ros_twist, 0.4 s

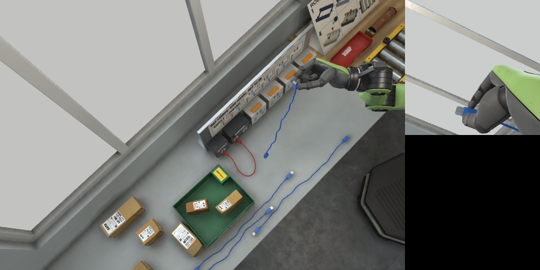R 643 -427 742, 98 12 17, 13 -99 -8, 3, tips 17 33 124, 16 59 125, 6 45 63, -10 43 55. Base. Camera 949 -72 1621, -1 -36 -93, -90 42 -15

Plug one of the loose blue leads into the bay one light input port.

twist: {linear: {x: 0.000, y: 0.000, z: 0.000}, angular: {x: 0.00, y: 0.00, z: 0.00}}
gripper: {position: 0.000}
thumb: {thumb_x: 0.000, thumb_y: 0.000, thumb_z: 0.000}
index: {index_x: 0.000, index_y: 0.000, index_z: 0.000}
middle: {middle_x: 0.000, middle_y: 0.000, middle_z: 0.000}
ring: {ring_x: 0.000, ring_y: 0.000, ring_z: 0.000}
cmd_vel: {linear: {x: 0.000, y: 0.000}, angular: {z: -0.002}}
